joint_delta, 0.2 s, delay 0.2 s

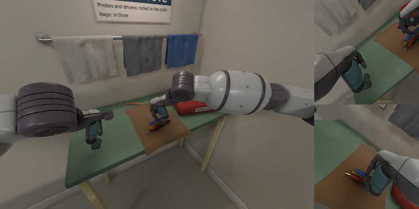R joints 119 59 -82 123 60 -68 52, 703 -166 43, -1 1 -100, 96 29 -1, 0, tips 25 43 134, 28 69 135, 8 55 81. L joints 124 50 -82 136 55 -93 85, 617 97 86, 1 0 -100, -100 -2 -1, 10, tips 24 -36 134, 26 -80 136, 9 -54 92. Torso joints 268. Base. Head -17 33. Camera 266 -26 436, 80 -25 -54, -29 -96 0

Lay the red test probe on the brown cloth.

R486504504476540554422500t500503499i501496498m500499501 Lt500501500i500501500m500500500 B500500500
